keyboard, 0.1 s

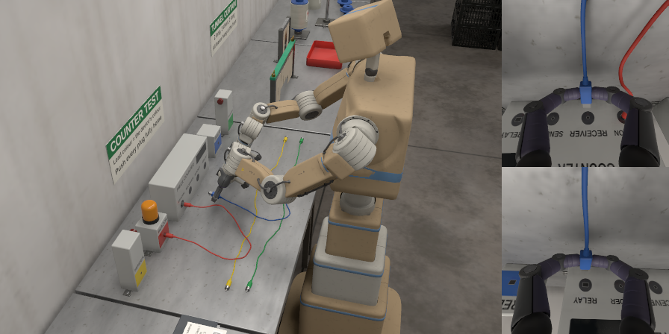R -100 1249 1684, -39 91 11, -27 0 -96, 10, tips 0 -13 129, 0 14 130. L -145 1250 1523, -40 91 12, -27 1 -96, 10, tips 0 15 130, 0 -12 131. Base. Camera 1289, -1 59 81, 100 1 0

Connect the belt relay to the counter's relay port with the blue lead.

R> w2 x10 L> w2 x10 B 4 -19 0.1
